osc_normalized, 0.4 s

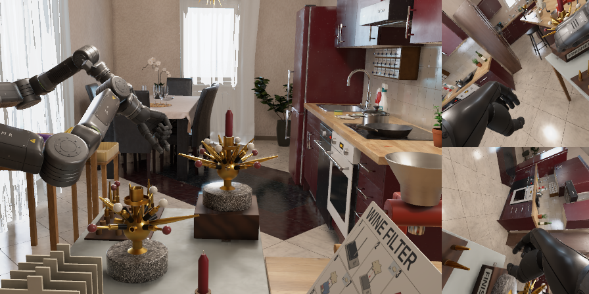R 586 58 1109, 46 -34 -82, 59 81 -1, 11, tips 15 28 124, 15 66 126, 7 43 74, -10 40 66, -22 39 59. L 490 334 1183, 9 -2 -100, -98 18 -9, 26, tips 15 -26 125, 21 -67 125, 4 -67 125, -12 -67 122, -28 -70 109. Base. Camera 397 -1275 1391, 26 94 -20, 96 -26 2

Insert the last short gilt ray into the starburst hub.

[-0.179, 0.058, -0.519, -0.055, -0.080, -0.065, 0.77, 0.000, 0.000, 0.000, 0.000, 0.000, 0.000, 0.000, 0.000, 0.000, 0.000, 0.000, 0.000, 0.000, 0.000, 0.000, 0.000, 0.000, 0.000, 0.000, 0.000, 0.000, 0.47, 0.000, 0.000, 0.000, 0.000, 0.000, 0.000, 0.000, 0.000, 0.000, 0.000, 0.000, 0.000, 0.000, 0.000, 0.000, 0.000, 0.000, 0.000]
